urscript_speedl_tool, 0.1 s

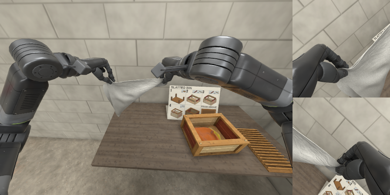R 74 177 370, -9 88 47, -22 -48 85, 0, tips 16 42 124, 24 51 126, 3 45 124, -10 43 56, -22 42 51. L -158 187 393, 22 88 41, -34 47 -82, 0, tips 16 -38 125, 26 -50 126, 8 -49 126, -10 -43 56, -22 -42 51. Base. Head 3 35. Camera 673, 0 58 81, 100 0 0

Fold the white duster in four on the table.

speedl(in_tool([0.002, -0.002, 0.012, 0.02, 0.07, 0.04]), a=5) # right
rq_move(255) # right
set_thumb([0.000, 0.000, 0.000]) # right
set_index([0.000, 0.000, 0.000]) # right
set_middle([0.000, 0.000, 0.000]) # right
set_ring([0.000, 0.000, 0.000]) # right
set_little([0.000, 0.000, 0.000]) # right
speedl(in_tool([-0.002, -0.006, -0.016, 0.02, -0.06, -0.07]), a=5) # left
rq_move(255) # left
set_thumb([0.000, 0.000, 0.000]) # left
set_index([0.000, 0.000, 0.000]) # left
set_middle([0.000, 0.000, 0.000]) # left
set_ring([0.000, 0.000, 0.000]) # left
set_little([0.000, 0.000, 0.000]) # left
set_base([0.000, 0.000, 0.00])
set_head([0.00, 0.00])
